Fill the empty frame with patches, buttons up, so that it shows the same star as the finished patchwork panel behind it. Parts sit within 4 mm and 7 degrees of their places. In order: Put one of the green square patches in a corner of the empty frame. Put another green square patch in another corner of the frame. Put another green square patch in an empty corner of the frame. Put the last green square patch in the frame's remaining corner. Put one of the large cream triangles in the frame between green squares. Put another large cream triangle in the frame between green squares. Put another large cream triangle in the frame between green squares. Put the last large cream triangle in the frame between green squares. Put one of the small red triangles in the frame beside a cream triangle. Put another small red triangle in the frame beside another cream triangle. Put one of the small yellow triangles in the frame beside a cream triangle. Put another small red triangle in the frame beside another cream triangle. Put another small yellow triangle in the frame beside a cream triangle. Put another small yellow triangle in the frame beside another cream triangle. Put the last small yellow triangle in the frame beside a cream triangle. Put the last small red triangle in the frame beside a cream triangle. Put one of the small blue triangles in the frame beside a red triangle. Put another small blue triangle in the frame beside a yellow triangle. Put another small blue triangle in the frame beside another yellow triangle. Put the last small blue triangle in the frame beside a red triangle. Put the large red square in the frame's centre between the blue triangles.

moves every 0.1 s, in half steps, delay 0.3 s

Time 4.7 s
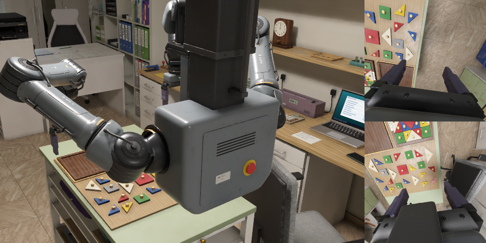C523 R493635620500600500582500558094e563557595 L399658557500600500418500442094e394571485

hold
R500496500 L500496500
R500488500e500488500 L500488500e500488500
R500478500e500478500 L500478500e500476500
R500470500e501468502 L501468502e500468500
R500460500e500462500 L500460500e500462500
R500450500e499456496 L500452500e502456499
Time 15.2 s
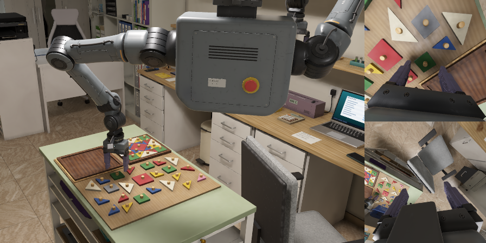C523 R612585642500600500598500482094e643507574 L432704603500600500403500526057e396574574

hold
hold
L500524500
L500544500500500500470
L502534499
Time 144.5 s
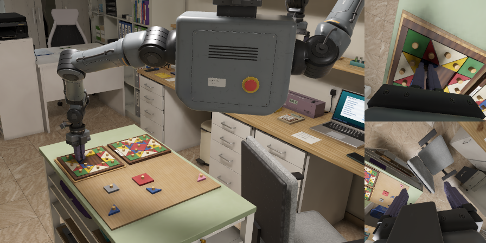C523 R612585642500600500598500482094e643507574 L386708632500600500567500574011e401586581

hold
L498488501
L500468500
L507460489
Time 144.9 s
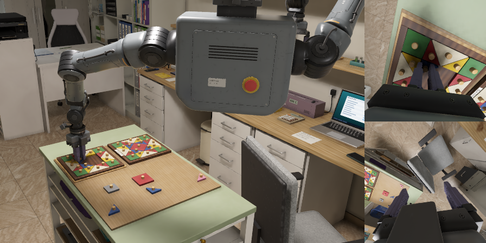C523 R612585642500600500598500482094e643507574 L386709632500600500567500574018e402587581

L518466470
L533478445500502500512
L541490427
L547500416
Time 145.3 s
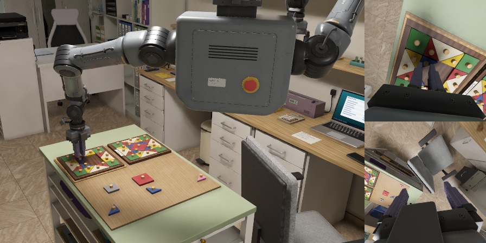C523 R612585642500600500598500482094e643507574 L388702629499600500567500574018e398580577

L550502413499502498500
L552500412
L551500410
L553500409
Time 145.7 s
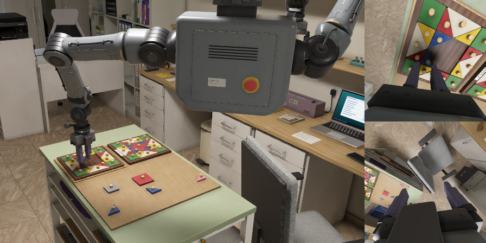C523 R612585642500600500598500482094e643507574 L398701611499600500568500573030e394569570

L551500410500502500500
L551502410
L551502410
L551500410
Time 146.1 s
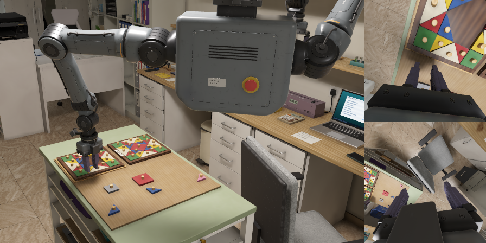C523 R612585642500600500598500482094e643507574 L409700591499600500569500573030e393561566

L551500410500502500500
L551500410
L554500411499502498500
L552502412
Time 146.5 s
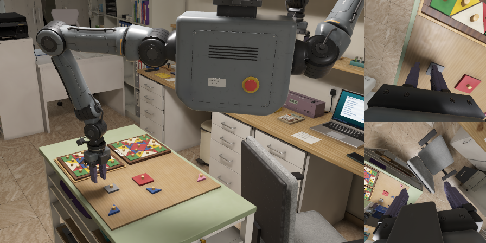C523 R612585642500600500598500482094e643507574 L421701571499600500569501572030e393560565

L549502415
L544506424500502500500
L535514440
L523516459
